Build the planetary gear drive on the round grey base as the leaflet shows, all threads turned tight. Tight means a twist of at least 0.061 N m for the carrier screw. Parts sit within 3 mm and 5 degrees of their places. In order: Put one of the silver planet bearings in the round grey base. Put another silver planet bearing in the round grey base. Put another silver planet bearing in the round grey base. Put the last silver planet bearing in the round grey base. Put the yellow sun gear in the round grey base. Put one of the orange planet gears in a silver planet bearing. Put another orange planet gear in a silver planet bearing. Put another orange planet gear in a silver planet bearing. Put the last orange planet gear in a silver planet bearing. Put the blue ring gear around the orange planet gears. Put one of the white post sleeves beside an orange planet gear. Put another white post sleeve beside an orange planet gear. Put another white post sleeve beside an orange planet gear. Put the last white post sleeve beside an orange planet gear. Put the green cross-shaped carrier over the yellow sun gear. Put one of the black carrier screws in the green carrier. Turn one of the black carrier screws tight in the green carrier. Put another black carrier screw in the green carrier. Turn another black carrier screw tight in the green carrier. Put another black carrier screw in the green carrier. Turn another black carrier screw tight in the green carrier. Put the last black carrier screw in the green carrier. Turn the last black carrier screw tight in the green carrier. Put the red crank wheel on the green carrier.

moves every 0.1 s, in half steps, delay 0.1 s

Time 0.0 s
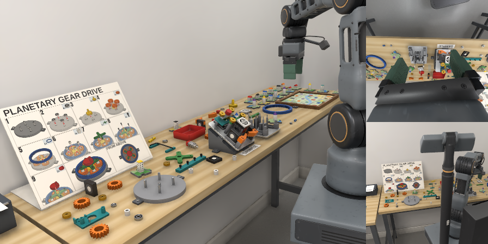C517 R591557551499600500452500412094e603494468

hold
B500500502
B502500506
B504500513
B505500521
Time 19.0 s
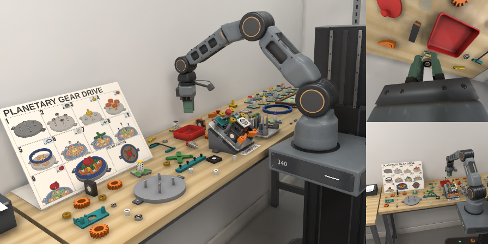C517 R500598608500600500482500402021e563514563

R491500464
R486498435
R481498413
R477500401
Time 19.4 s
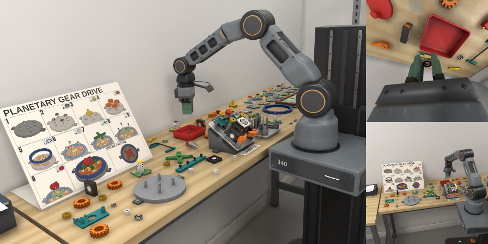C517 R499598600500600500482500402021e563512560

R478500397
R478500395
R476498395
R476500395
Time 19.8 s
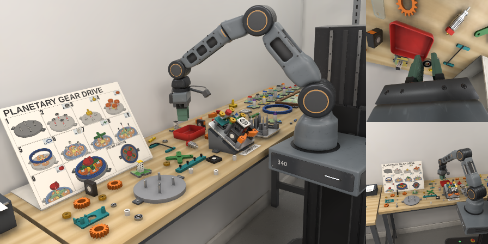C517 R494598578500600500482500402021e563509550

R478500395
R478500395
R478498395
R478500395
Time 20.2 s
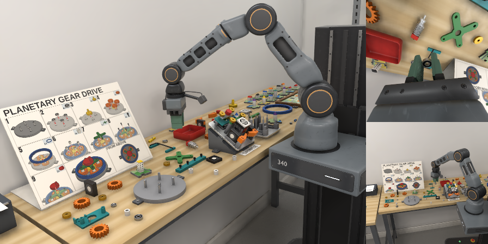C517 R489598555500600500482500402021e562508541

R478500395
R476500395
R476500395
R478500395
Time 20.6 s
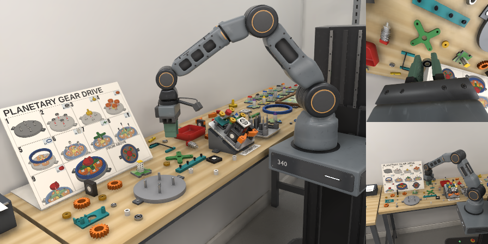C517 R484597532500600500482500402021e559509533

R478500395
R478500397
R478502397
R477504399
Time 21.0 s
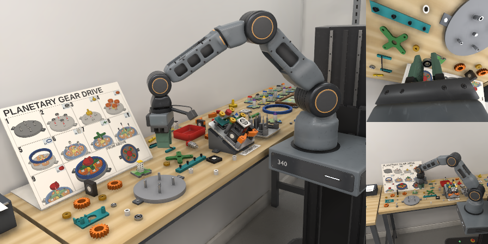C517 R479597509501600500482500402021e554513523

R481510409
R488520444
R495528478
R498520498
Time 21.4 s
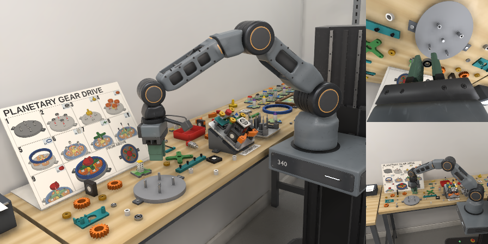C517 R476600490501600500482500402021e550520515

hold
hold
hold
hold
R506510496
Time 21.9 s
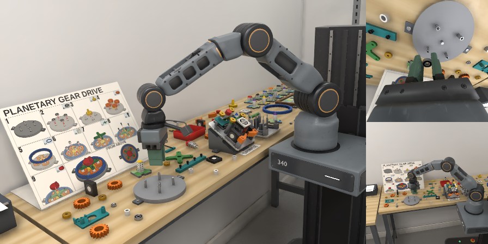C517 R475602490500600500482500402021e549521515

R510520494500500502500
R506526496
R502526498
R500518500
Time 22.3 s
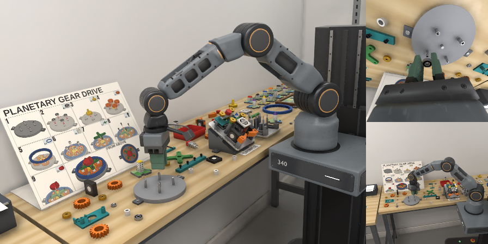C517 R477606489499600500482500402021e549521514

hold
hold
R500504500
R500508500
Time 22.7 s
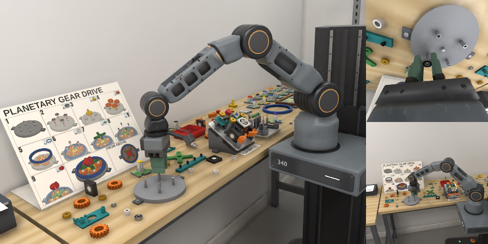C517 R477608489500600500482500402021e548522514

R500510500
R500508500
R500508500
R500508500
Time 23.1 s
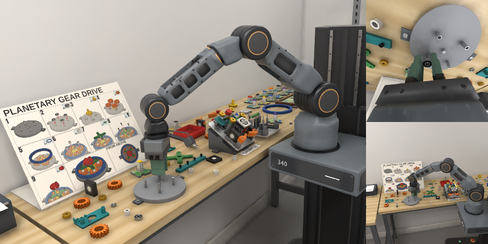C517 R477610489500600500482500402021e548523514

R500510500
R500512500
R500510500
hold
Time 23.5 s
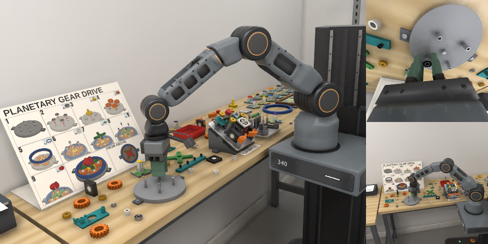C517 R476611489499600500482500402021e548523514

hold
R500504500500500498510
R500500500500500498507
hold
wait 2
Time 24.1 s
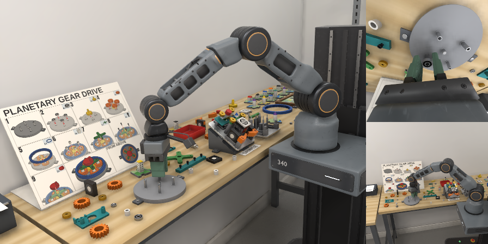C517 R476611489500600500482500402028e547523514

hold
hold
R498490500
R494482500500500500485
R496486502
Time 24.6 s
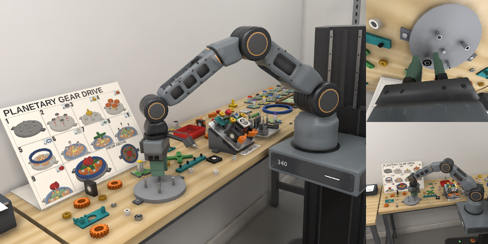C517 R476610489500600500482500402028e548523514

R498496502
hold
hold
hold
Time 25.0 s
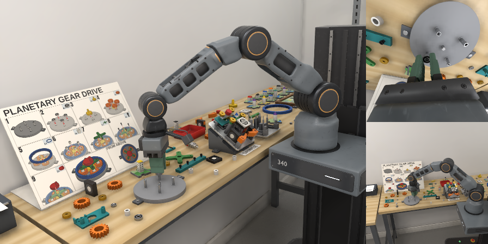C517 R476608489500600500482500402013e548523514

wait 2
R500506498
R500514498
R500518500
R500522500
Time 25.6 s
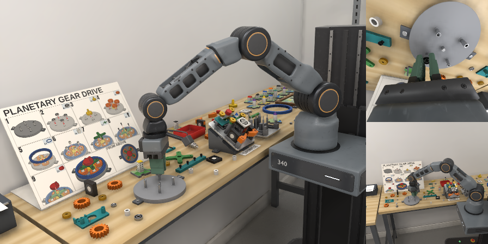C517 R476609489500600500482500402013e547523514

R500528500
R502530500
R502530500
R502530500
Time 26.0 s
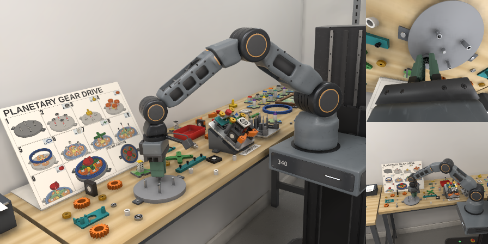C517 R475612489499600500482499402013e547524513

R502528500
R502526500
hold
hold
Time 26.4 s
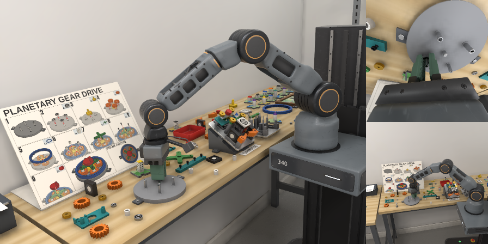C517 R475614489499600500482499402013e546525513

R502514500
R502500500
R502474500
R500444506
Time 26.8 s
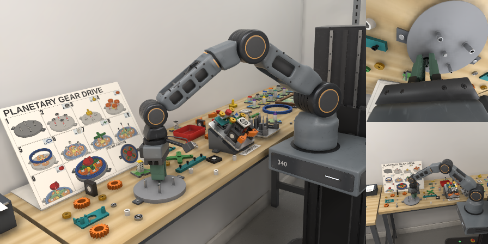C517 R476614489500600500482500402013e546525513

R499430528500496500500
R498434554500492500504
R499460582500492500500
R501486600500492500508
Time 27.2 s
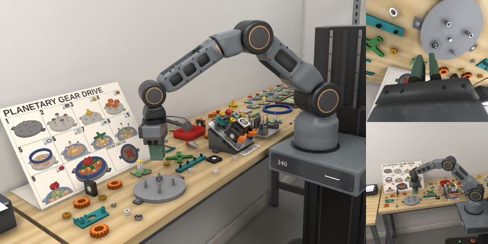C517 R475600497500600500486500401013e550519517

R498500608500492500500
R498500608502492500505
R498500606502492500500
R498500606500492500505
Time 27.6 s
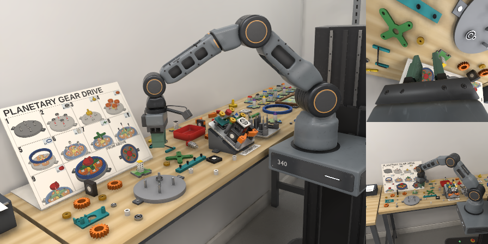C517 R475599521500600500492500400026e552515527

R500502608500492500500
R500500606502492500500
R500500606502492498500
R498500606500492498500
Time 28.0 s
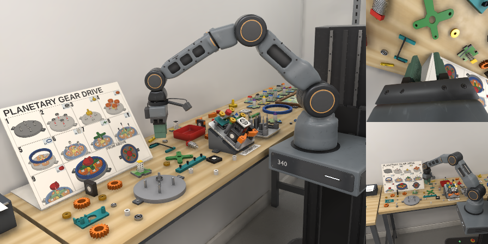C517 R475599544500600500498500400031e552515537

R498500608500492500500
R500500606500492500500
R500504602502492500500
R499508594502492500500
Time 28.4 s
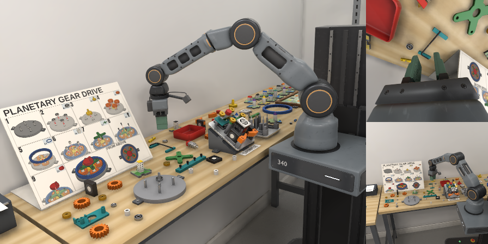C517 R475599567500600499504499400031e550518547

R500520562500494500500
R499526528
R500518506
R500506500
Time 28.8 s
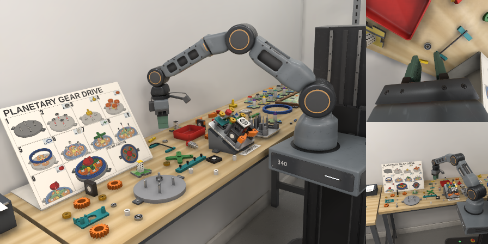C517 R474603579500600500508500400031e549522553

hold
hold
R500518498
R502536498
R502554496
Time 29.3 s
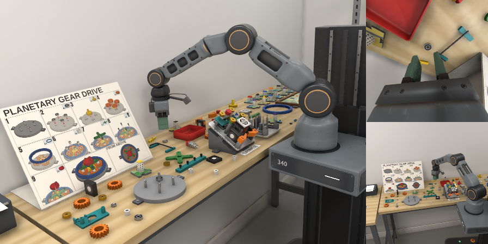C517 R475605579500600500508500400031e548523553

R502560496
R502540496
hold
hold
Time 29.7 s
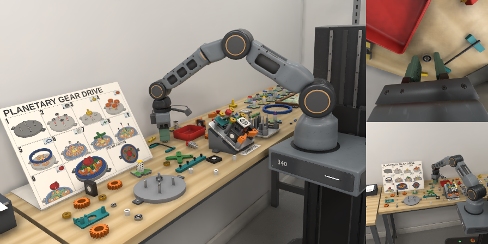C517 R475616578500600500508500400031e545527554

R500500500
hold
R500506500
R500510502
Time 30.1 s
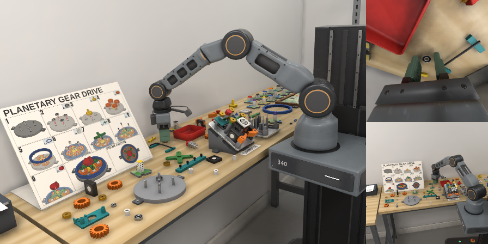C517 R475616578500600500508500400031e545527554

R500512502
R500510500
R500510500
R500508500
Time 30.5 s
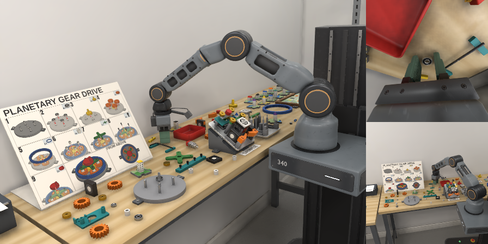C517 R475618578500600500508500400031e545528554

R500504500
R500502500500500500479
hold
hold
hold
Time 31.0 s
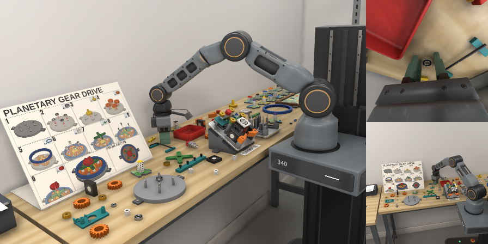C517 R475619578500600500508500400031e544528555

hold
hold
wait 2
R500490500
R500476500
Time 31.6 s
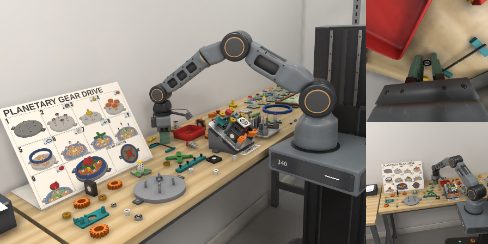C517 R475619578500600500508500400021e544528555

R500450500
R500428496
R499422476
R496430452
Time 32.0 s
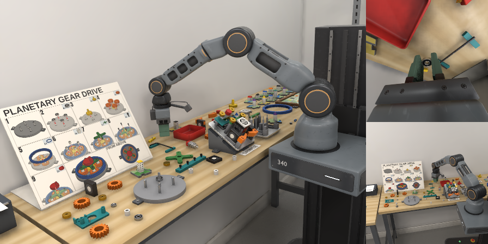C517 R475609578500600500508500400021e547524553

R493456426
R491484408
R490498398
R490502398
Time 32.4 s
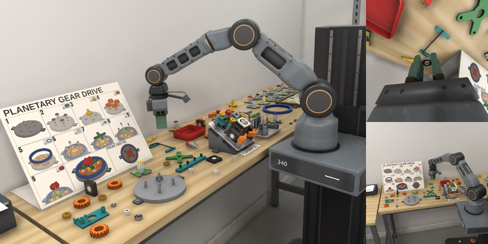C517 R474599563500600500508500400021e550518546

R490500398
R490500398
R492500398
R491500400
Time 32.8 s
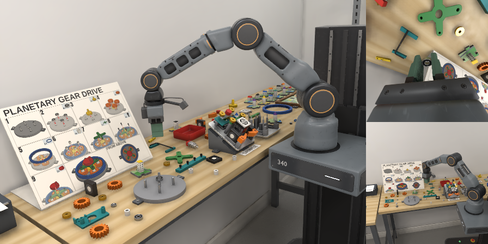C517 R472599540500600500508500400021e549518536

R489500400
R490500398
R492502398
R492500398
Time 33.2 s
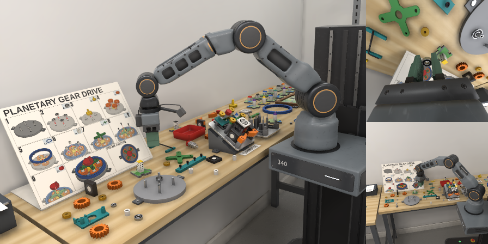C517 R470599518500600500508500400021e548520527

R490500398
R489500400
R491502400500500502500
R493508404
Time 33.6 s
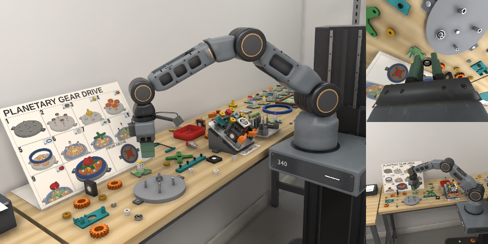C517 R468599496501600500508500400021e545525517

R495528426
R494548452
R497542478
R500524492
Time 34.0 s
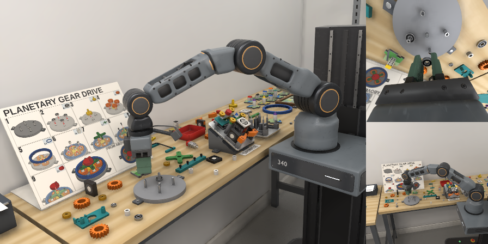C517 R466605479500600500508500400021e542533509

R500508500
hold
hold
hold
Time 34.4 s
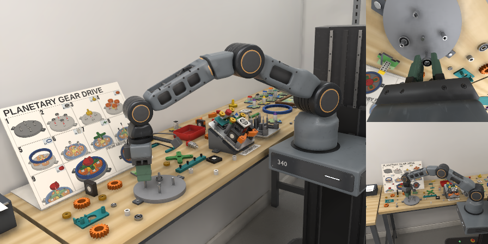C517 R466608478500600500508500400021e541534508

R502504502
R502508502
R500510502
R500508500
R500508500
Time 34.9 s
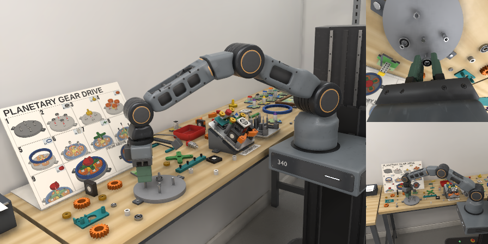C517 R466610479500600500508500400021e541535508

R500508500
R500510500
R500514500
hold
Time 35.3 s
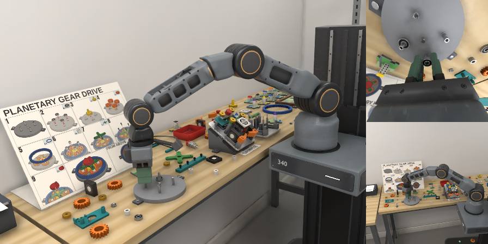C517 R466610479499600500508500400021e541535508

hold
hold
R500506500500500498510
R500502500500500498507
R500500500
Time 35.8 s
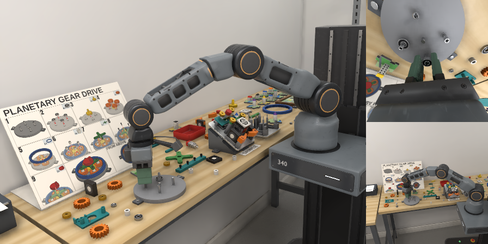C517 R466611479500600500508500400021e541535508

hold
hold
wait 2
R500490500
R500482500500500500485
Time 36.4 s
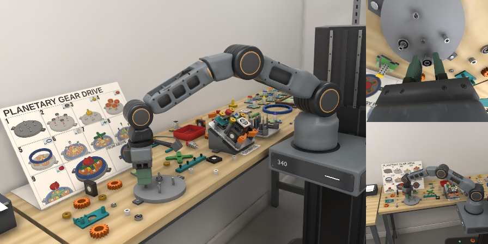C517 R466611479500600500508500400028e541535508

hold
hold
R498500500
hold
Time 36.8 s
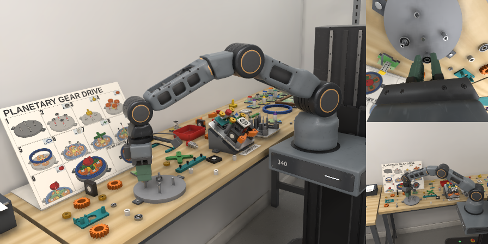C517 R466608479500600500508500400014e541534508

hold
hold
hold
R502508500
R502516500
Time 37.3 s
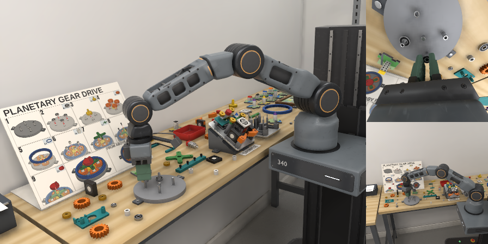C517 R466608479500600500508500400013e541535508

R500520500
R500526500
R500534500
R500540500
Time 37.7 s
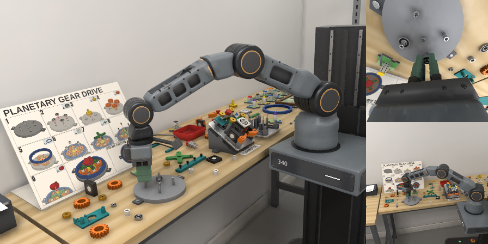C517 R466610479499600500508500400013e541535508

R500544500
R500544500
R502540500
R502538500
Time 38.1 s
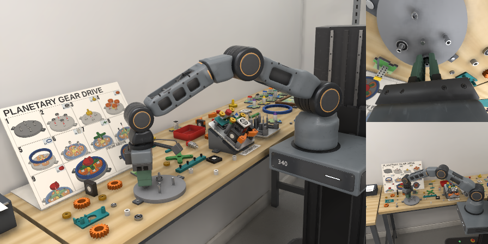C517 R466613479499600500508500400013e540536508

hold
hold
R502518500
R502504500
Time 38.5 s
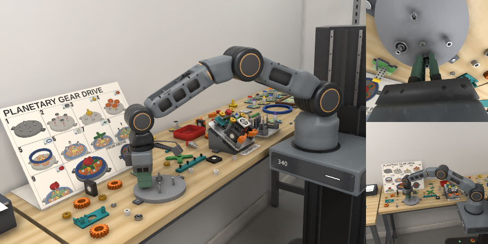C517 R466614479499600499508500400013e540537508

R500476500
R502446504
R511428524
R524434551500502500500
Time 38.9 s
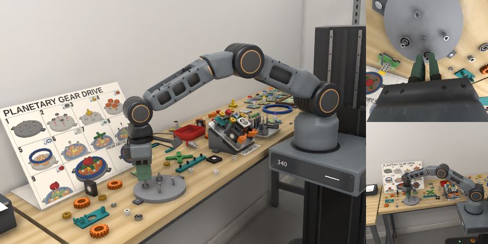C517 R467607479500600500508500400013e541534508

R533458575
R541484589
R545498596500502500500
R545500598500502500503
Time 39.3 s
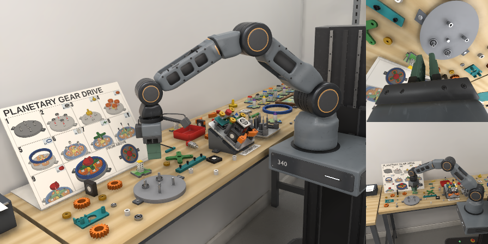C517 R474599496500600500507500400013e549520517

R545500598
R545500598502502498504
R545500596
R545500596
